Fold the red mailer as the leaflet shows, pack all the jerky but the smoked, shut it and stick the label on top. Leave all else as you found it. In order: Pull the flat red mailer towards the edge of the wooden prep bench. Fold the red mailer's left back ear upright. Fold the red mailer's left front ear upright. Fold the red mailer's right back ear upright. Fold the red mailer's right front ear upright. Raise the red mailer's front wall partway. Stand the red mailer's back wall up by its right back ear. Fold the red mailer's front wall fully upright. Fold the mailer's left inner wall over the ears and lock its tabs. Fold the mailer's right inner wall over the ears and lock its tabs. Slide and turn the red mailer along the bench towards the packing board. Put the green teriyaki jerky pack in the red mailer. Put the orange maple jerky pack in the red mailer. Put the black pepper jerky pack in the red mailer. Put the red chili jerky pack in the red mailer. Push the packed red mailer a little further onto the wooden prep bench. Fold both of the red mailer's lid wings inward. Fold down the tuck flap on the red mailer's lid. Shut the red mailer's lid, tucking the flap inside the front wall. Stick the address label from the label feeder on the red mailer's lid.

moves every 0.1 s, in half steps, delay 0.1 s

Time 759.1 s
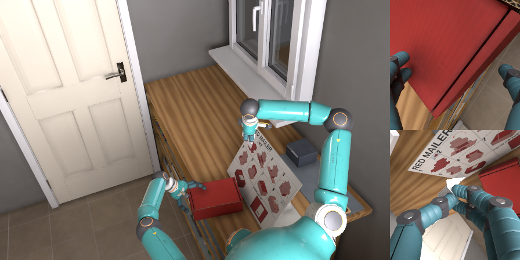C540 R534755539506591542479542412000t500496644i512504645m488503645e602702493 L471835528556581519439556443115t500567646i512434647m488434647e436773444

R432574477506474499500
R439582485504478498500
R447578490504480498500
R453578494506482499500e459518517
R458578496506484499500e457520516
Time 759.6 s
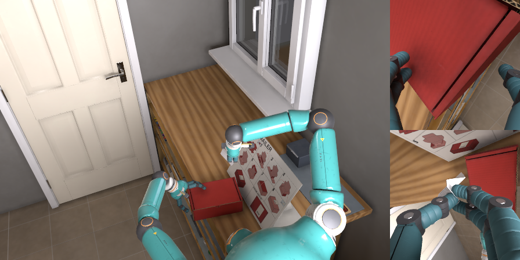C540 R515776533497588547501547412000t500496644i512504645m488503645e589706498 L471835528556581519439556443115t500567646i512434647m488434647e436773444

R463578496504486498500e456528519
R463578497504486498500e456532519
R469566499504488500500e462526514
R475552499504490500500
R486528498502494499500
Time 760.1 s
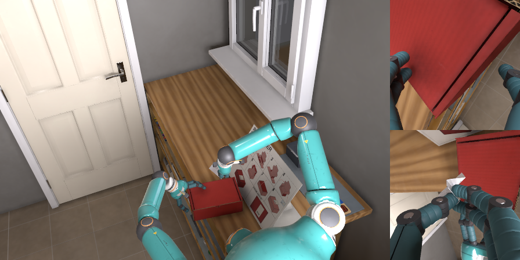C540 R505796532492586550513551415000t500496644i512504645m488503645e577713503 L471835528556581519439556443115t500567646i512434647m488434647e436773444

hold
hold
hold
R501502502503490492500
R500502500505480482500
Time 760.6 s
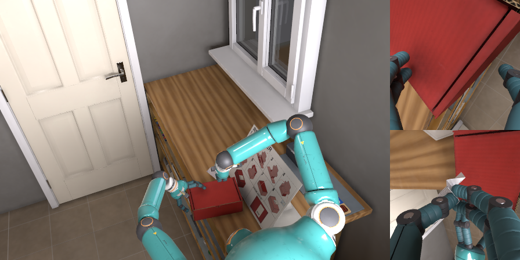C540 R503800532491586551515551416000t500496644i512504645m488503645e574715504 L471835528556581519439556443115t500567646i512434647m488434647e436773444

R498502501505468473500
R497504499507460468500i500492496m500495498
R497504499508458465500
R498504501507458463500
R498504501507456463500e475492490
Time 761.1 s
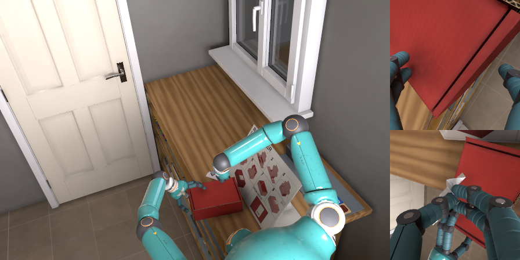C540 R503801532496585553552547429000t500496644i512504645m488503646e570715503 L471835528556581519439556443115t500567646i512434647m488434647e436773444

R499506498509460467500
R500514491513472476500
R503526488516484488500
R503532483521492497500
R505534478523498502500
